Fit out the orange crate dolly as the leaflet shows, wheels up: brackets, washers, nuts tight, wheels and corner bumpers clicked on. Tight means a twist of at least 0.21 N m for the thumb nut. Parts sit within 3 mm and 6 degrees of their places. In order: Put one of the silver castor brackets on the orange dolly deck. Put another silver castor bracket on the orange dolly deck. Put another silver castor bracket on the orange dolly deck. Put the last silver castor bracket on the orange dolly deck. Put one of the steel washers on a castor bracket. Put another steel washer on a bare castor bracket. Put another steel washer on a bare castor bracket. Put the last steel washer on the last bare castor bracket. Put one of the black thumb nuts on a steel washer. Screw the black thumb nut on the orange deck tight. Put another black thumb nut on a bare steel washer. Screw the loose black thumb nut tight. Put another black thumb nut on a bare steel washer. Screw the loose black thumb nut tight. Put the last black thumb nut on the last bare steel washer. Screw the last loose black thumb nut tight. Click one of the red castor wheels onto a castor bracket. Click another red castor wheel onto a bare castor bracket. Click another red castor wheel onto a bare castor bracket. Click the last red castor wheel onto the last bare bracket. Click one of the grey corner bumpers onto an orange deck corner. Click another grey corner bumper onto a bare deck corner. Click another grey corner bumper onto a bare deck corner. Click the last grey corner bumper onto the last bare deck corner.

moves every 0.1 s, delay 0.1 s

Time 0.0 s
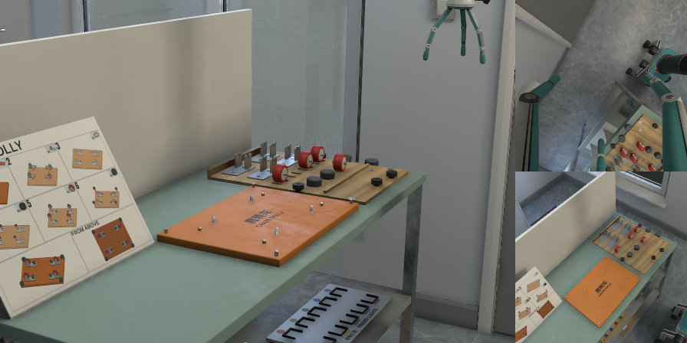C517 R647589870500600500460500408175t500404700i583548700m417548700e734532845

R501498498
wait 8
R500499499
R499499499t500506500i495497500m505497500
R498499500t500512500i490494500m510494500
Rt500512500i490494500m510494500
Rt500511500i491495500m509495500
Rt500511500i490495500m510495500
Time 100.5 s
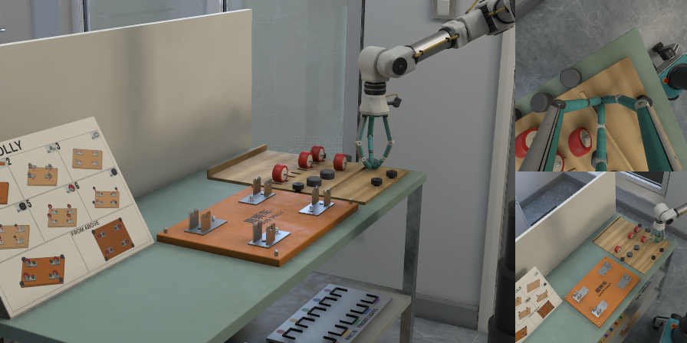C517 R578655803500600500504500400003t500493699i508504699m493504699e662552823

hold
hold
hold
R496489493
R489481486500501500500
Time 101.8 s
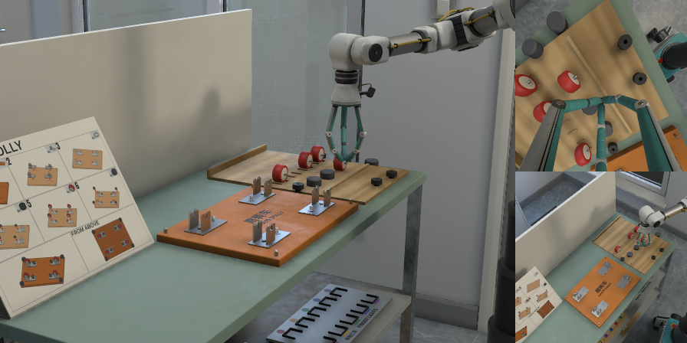C517 R554645779501600500498500400003t500493699i508504699m493504699e636565817

R444489444501504501500
R444489444
R444489444500503501500
R444488443500504501500
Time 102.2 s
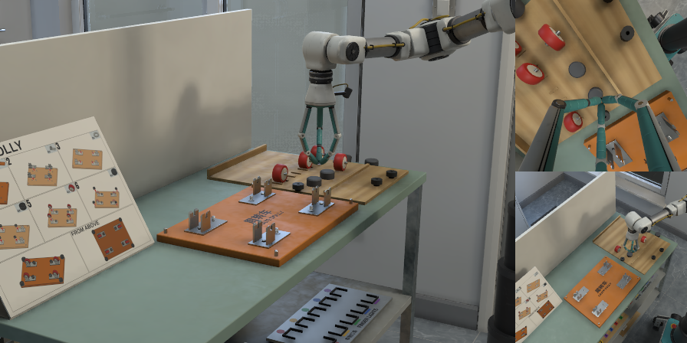C517 R536642761500600500494500400003t500493699i508504699m493504699e615570806

R445489443500504501500
R445488443500504501500
R445489443500503501500
R445489444500504500500
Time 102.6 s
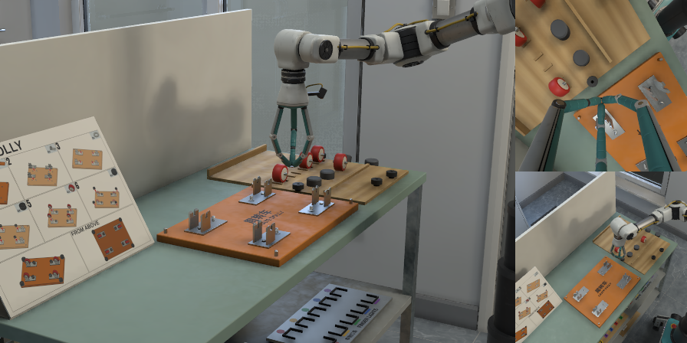C517 R518639743500600500490500400003t500493699i508504699m493504699e596571791

R446489445
R450491449500503500500
R461498459500503501500
R474505472
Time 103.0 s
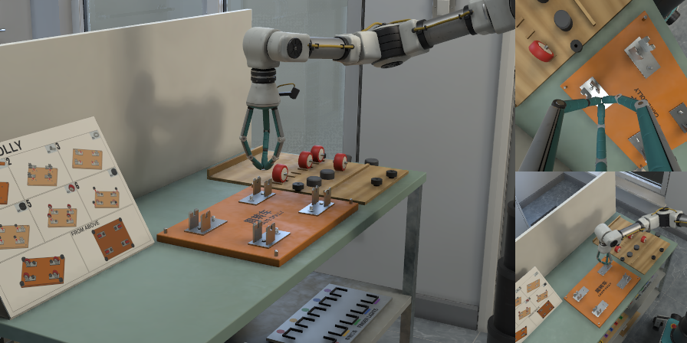C517 R501636725501600500487500401003t500493699i507504699m493504699e580568770

R487508485
hold
hold
hold
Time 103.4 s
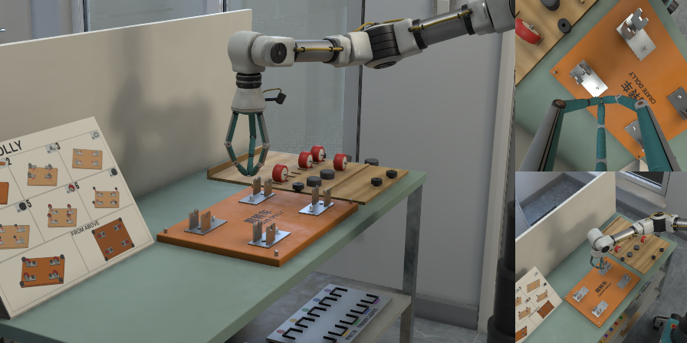C517 R494637718500600500484500401003t500493699i507504699m493504699e576568761

hold
B500501500
B502508500
B506522501
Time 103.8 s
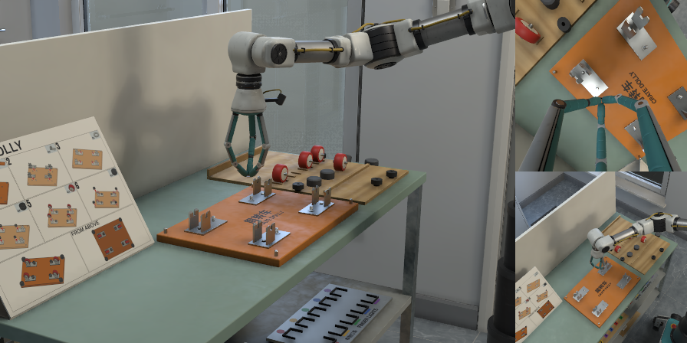C517 R494638718500600500485500401003t500493699i507504699m493504699e576568761

R499499496501500500500 B509537501
B512548501
B513554501
R500498494 B514555502
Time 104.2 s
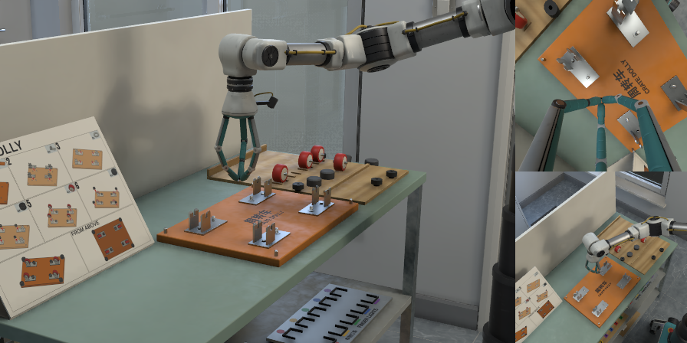C517 R487638706500600499485499401003t500493699i507504699m493504699e568568747

B513550502
B510539501
B507526501
B503511501
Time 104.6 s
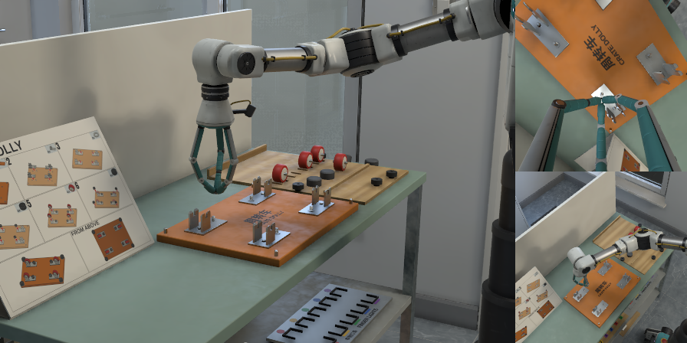C517 R476638682500600501485501401003t500493699i507504699m493504699e558568727

hold
hold
hold
hold
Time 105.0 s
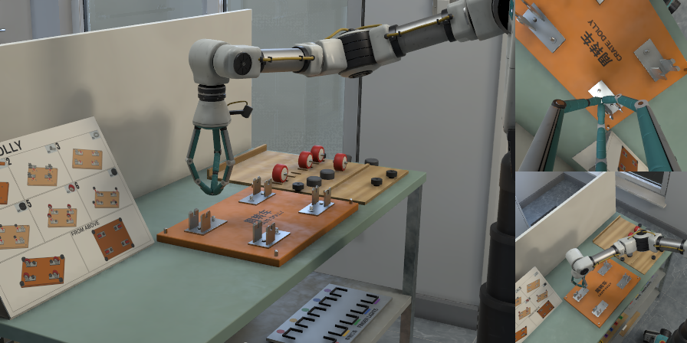C517 R475638682500600500485500401003t500493699i507504699m493504699e557568727

hold
hold
hold
hold
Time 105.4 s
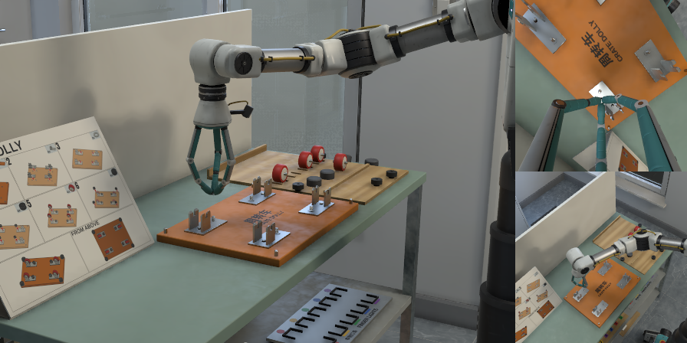C517 R475638682500600500485500401003t500493699i507504699m493504699e556568725

hold
hold
R502509502 B500500500
R503520505
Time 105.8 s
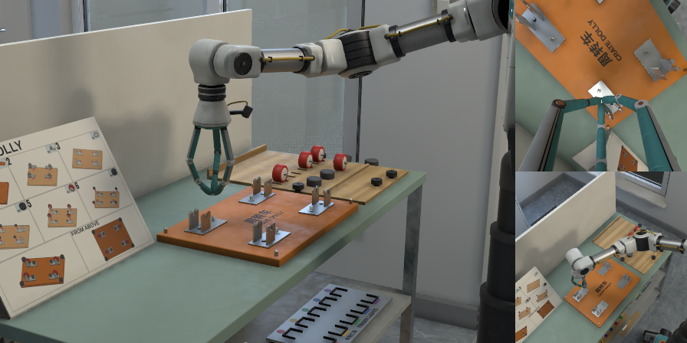C517 R475638681500600500485500401003t500493699i507504699m493504699e556568725

R503528505
R502528503
R501519501
R501510499
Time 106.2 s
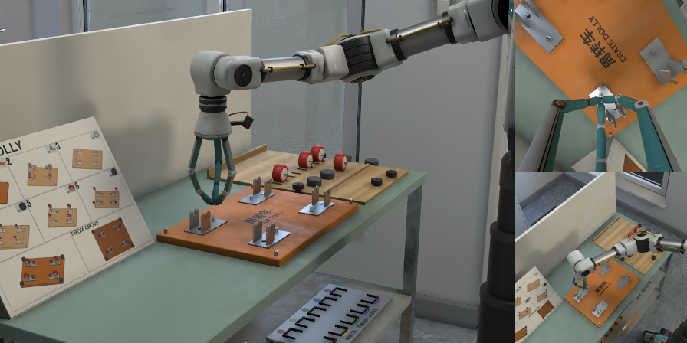C517 R476645683500600500485500401003t500493699i507504699m493504699e558571725

hold
hold
hold
hold
hold
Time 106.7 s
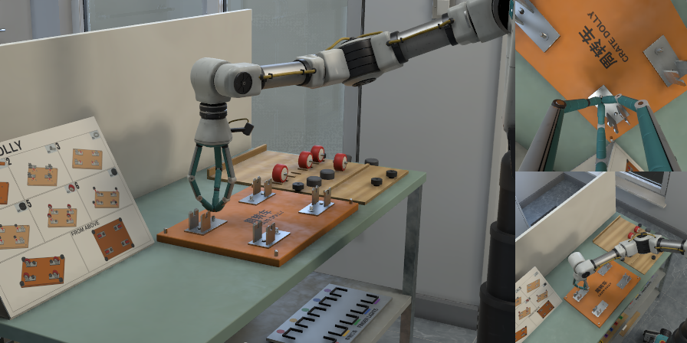C517 R476648683500600500485500401003t500493699i507504699m493504699e558572724

R500503499
R499506499
R499508499
R499508499
R500507499
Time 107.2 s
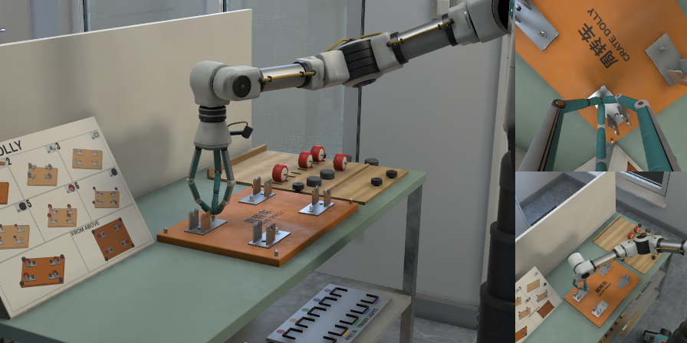C517 R475650683500600500485500401003t500493699i507504699m493504699e558573724

R501506499
R501504499
hold
hold
